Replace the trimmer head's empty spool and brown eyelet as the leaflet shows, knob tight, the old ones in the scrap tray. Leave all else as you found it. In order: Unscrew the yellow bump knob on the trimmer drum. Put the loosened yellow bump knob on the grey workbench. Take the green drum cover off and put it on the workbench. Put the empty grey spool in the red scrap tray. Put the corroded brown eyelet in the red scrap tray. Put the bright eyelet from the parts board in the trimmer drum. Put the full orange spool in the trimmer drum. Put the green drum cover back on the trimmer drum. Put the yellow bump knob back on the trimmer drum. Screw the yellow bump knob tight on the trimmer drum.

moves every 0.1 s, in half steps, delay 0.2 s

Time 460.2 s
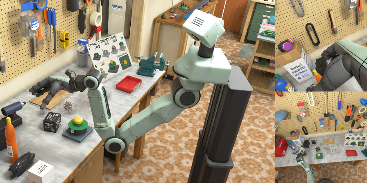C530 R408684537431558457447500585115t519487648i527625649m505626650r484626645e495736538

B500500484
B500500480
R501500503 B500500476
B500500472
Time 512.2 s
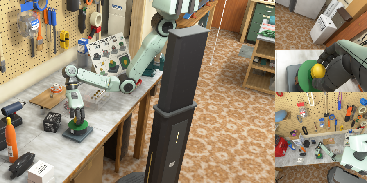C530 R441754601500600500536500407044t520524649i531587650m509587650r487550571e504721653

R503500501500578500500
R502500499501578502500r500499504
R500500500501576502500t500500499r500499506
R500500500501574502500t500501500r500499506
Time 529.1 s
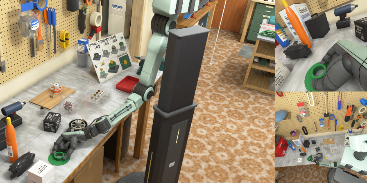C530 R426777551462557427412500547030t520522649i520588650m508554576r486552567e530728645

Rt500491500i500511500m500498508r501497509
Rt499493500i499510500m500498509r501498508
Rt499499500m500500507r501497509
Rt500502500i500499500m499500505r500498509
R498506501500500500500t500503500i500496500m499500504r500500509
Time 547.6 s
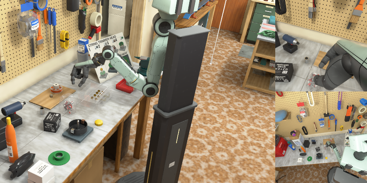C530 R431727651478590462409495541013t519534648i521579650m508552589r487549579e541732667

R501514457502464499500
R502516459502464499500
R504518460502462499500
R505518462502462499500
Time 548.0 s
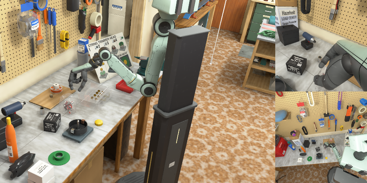C530 R431730642490591460401495515013t519534648i521579650m508552589r487549579e538732667

R506520464502464499500
R508522463501464502500
R510522464501464502500
R511524466501464502500
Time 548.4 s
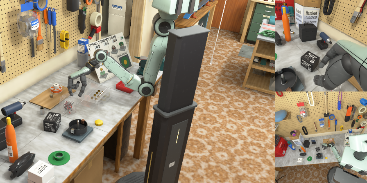C530 R433735633501592461401496486013t519534648i521579650m508552589r487549579e535731666

R512524468502464499500
R513526467502464499500
R514528469501464502500
R516530473501464502500
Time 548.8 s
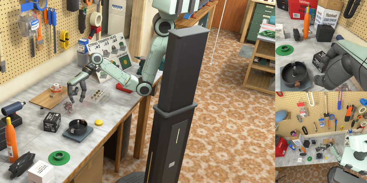C530 R436740625512593464409496459013t519534648i521579650m508552589r487549579e531731666

R518530474503464501500
R518530474503464501500
R518532474500464500500
R521536475500464500500
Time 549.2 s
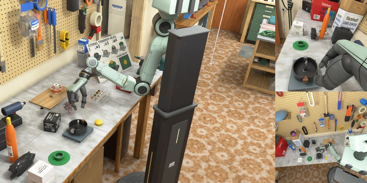C530 R440747619520593470424495435013t519534648i521579650m508552589r487549579e528730666

R522536479501464502500
R521534482501466502500
R512532487500478500500
R505532496500492500500
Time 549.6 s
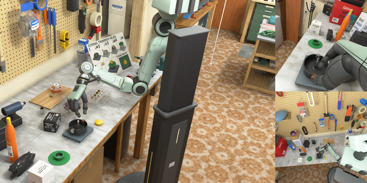C530 R445755614526594477445495417013t519534648i521579650m508552589r487549579e525729664

R502530499
R500528500
R500516500
R501506502
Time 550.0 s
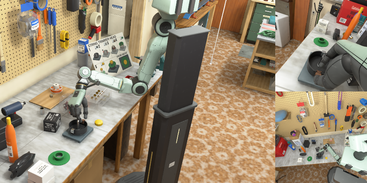C530 R446762613528594479451495413013t519534648i521579650m508552589r487549579e524729664

hold
hold
R499502498
Rt500501500i500498500
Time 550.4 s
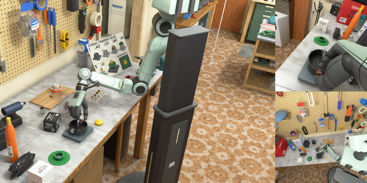C530 R446764613528594479451495413013t519534648i521579650m508552589r487549579e525729664

R499502498t500504500i500494500
hold
Rt500504500i501494500
Rt500503500i501494500
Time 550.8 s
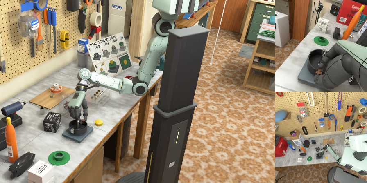C530 R446764613528594479450495413009t520536648i521575650m508552589r487549579e525729664

Rt500503500
Rt500501500
Rt500506498i501493497m500500499r500500499
Rt501513496i502486495m500500496r500500496
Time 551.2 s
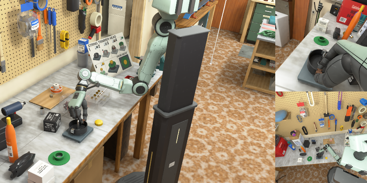C530 R446764613528594479450495413004t520539649i522570651m508552589r487549579e525729664

Rt502519494i503482493
Rm500500496r500500496
Rm500500496r500500497
Rm500500496r500500497
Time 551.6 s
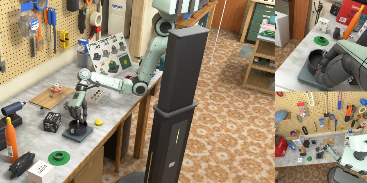C530 R446764613528594479450495413001t519540648i522568650m508552586r487549576e525729664

Rm500500496r500501497
R500498500
R500490500m500500496r500501497
R500482500
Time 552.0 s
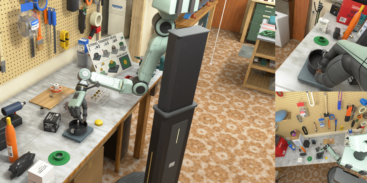C530 R446764613528594479450495413001t519540648i522568650m508553581r487549572e525729664

R500478500m500500497r500501497
R500476500m500501498
R500476500
R500480500
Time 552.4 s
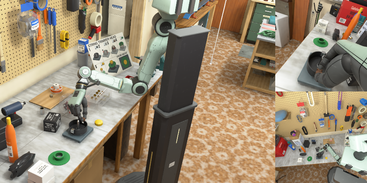C530 R446759613527594479450495413002t519540648i522568650m508553577r487551568e524729664

R500488500r500501499
hold
hold
hold
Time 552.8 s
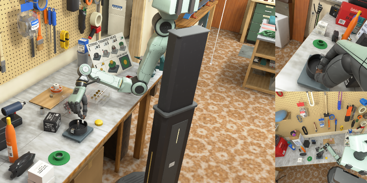C530 R446757613527594479450495413002t519540648i522568650m508554576r487551567e523729664

R499474509501512504500
R499446520503526508500
R500434534505532509500
R501434549505534509500
R501438566507534506500
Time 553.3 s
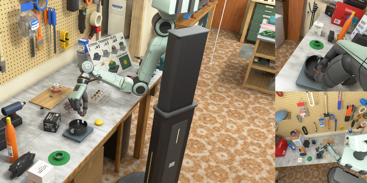C530 R445751615523595478442495418002t519540648i522568650m508554576r487552567e526730664

R505444581507532506500
R506452592507530506500
R511462598508528505500
R516472601508526504500
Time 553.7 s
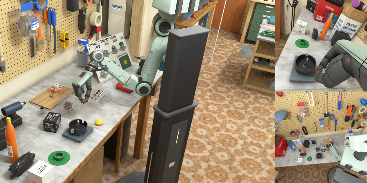C530 R445737629511597477424494436002t519540648i522568650m508554576r487552567e532731667

R519478602508524504500
R519486604510520503500
R522494605509518501500
R526500604507518502500
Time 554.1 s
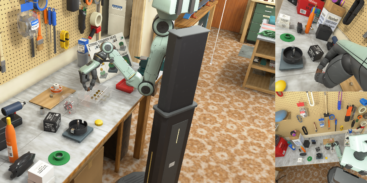C530 R448730651502598480412492453002t519540648i522568650m508554576r487552567e537731669

R530504604507516502500
R534510603509514501500
R535514600509514501500
R538518597506512500500t503518494
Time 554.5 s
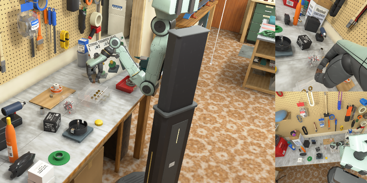C530 R454729674497599484407492465002t519540648i522568650m508554576r487552567e541732670

R541524598506510500500
R544528595506510500500
R547532591506510500500
R550536590508510499500
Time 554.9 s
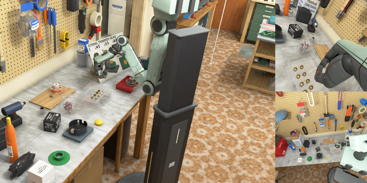C530 R463733696495599489404492474002t520540648i522568650m508554576r487552567e544732670

R553540587508508499500
R556542582506508500500
R557546579506508500500
R560550576506506498500
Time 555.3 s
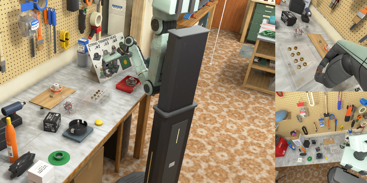C530 R474740715493600493402492481002t520540648i522568650m508554576r487552567e546732669

R562552571504504499500
R565556567504504499500
R565556561506504498500
R557548549506504498500
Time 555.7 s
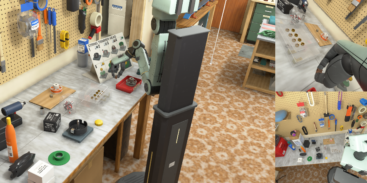C530 R488751732492600496401491485002t520540648i522568650m508554576r487552567e547732670

R545538536
R525522521
R507508508
hold
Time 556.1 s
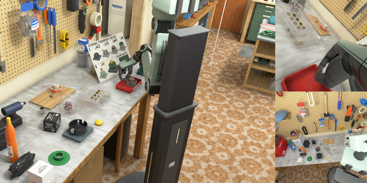C530 R500761743492600498401491488002t520540648i522568650m508554576r487552567e547732672

hold
R499522503
R499544503
R499548503
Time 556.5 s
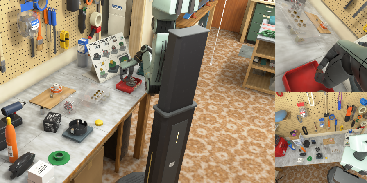C530 R501762744492600499401492488002t520540648i522568650m508554576r487552567e547732672

R498544501
R500532500
R500520500
hold
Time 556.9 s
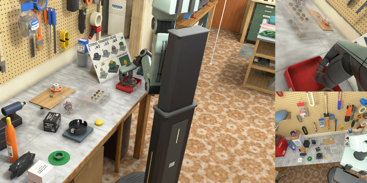C530 R501772744493600498401492488002t520540648i522568650m508554576r487552567e547732670

hold
Rt503514496i502487496
Rt501505499i501496499
Rt500499500i500500499
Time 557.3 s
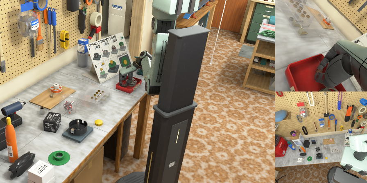C530 R501774744493600499401492488002t520540648i522568650m508554576r487552567e547732670

Ri500500499
Rt500499500i500500499
Ri500501500
Rt500497500i499503501
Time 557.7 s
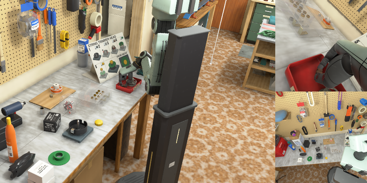C530 R501774744493600499401492488004t519538648i522570650m508554576r487552567e547732670

Rt500496499i499504500
Rt500497500m500500501r500500501
Rt500499500i499504500m500499506r500498506
Rt500501501m500499505r500497508
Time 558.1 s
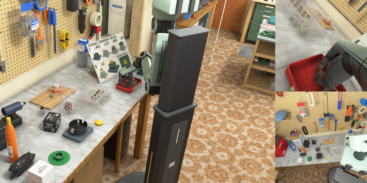C530 R501774744493600499401492488008t519536648i521573650m508554576r487552567e547732670

Ri500502500m500499509r500497508
Rr500499506
Rm500500506r500500504
hold
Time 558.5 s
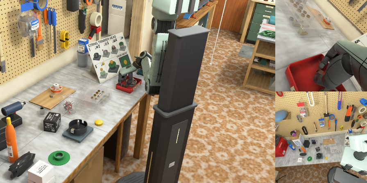C530 R501774744493600499401492488010t519535649i521577650m508552583r487548575e547732670

R500498500m500500502r500500502
R500482500r500500501
R499462498
R496454500
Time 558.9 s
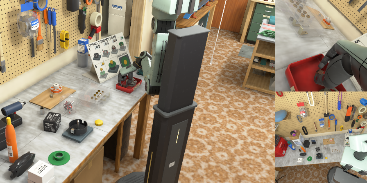C530 R501774744493600499401492488010t519536649i521577650m508552589r487548579e547732670

R485454499
R460450496498496501500
R437446491496494500500
R423446488494492500500
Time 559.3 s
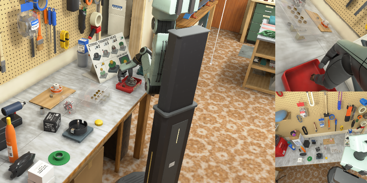C530 R499765744493600499401493488010t519536649i521577650m508552589r487548580e547732672

R415446484494492500500
R414450481496492500500
R413456477496492500500t500499500
R409462472494492500500
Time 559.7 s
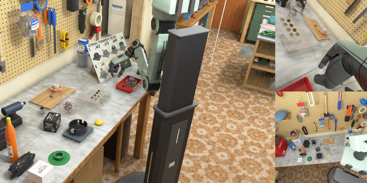C530 R483753742494600495402493483010t519536649i521577650m508552589r487548580e543731680

R408468470494490500500i499501500
R407474468494490500500
R406478464494492500500i500501500
R406484460494492502500
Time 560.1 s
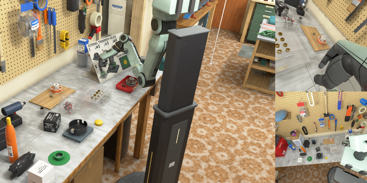C530 R464744736496600491403494476011t519535649i521577650m508552589r487548580e534729688

R406488460494492502500
R406496458496492500500
R407502456496490500500t500499500
R409508455494490500500
